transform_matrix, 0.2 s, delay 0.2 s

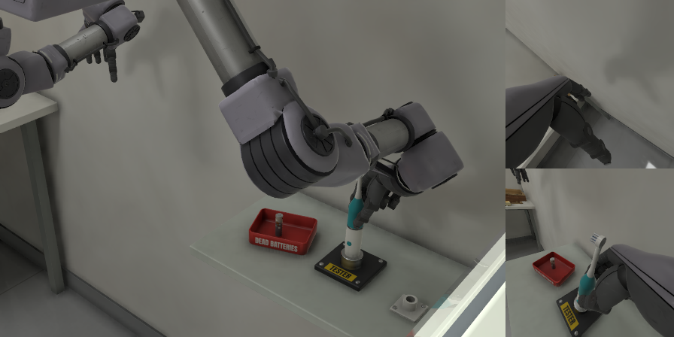R 337 -381 127, -24 33 -91, 82 57 0, 33, tips 15 23 124, 23 71 126, 5 71 125, -11 40 66, -27 38 59. L 376 345 196, 4 2 -100, -45 -89 -3, 96, tips 15 12 123, 26 -105 124, 5 -106 125, -16 -106 122, -40 -102 103. Base. Camera -555 -872 818, 66 55 -52, 64 -77 1
right matrix: -0.515 0.824 -0.236 0.337 0.753 0.567 0.335 -0.381 0.409 -0.005 -0.912 0.127; gripper: 0.033; thumb: 0.015 0.023 0.124; index: 0.023 0.071 0.126; middle: 0.005 0.071 0.125; ring: -0.011 0.040 0.066; little: -0.027 0.038 0.059
left matrix: 0.894 -0.446 0.045 0.376 -0.447 -0.894 0.016 0.345 0.033 -0.034 -0.999 0.196; gripper: 0.096; thumb: 0.015 0.012 0.123; index: 0.026 -0.105 0.124; middle: 0.005 -0.106 0.125; ring: -0.016 -0.106 0.122; little: -0.040 -0.102 0.103
base: 0.000 0.000 0.000

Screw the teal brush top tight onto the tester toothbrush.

right matrix: -0.839 0.380 -0.391 0.337 0.345 0.925 0.159 -0.380 0.422 -0.001 -0.907 0.130; thumb: 0.015 0.022 0.124; index: 0.022 0.071 0.126; middle: 0.005 0.071 0.126
left matrix: 0.894 -0.446 0.044 0.376 -0.447 -0.894 0.015 0.346 0.033 -0.033 -0.999 0.196
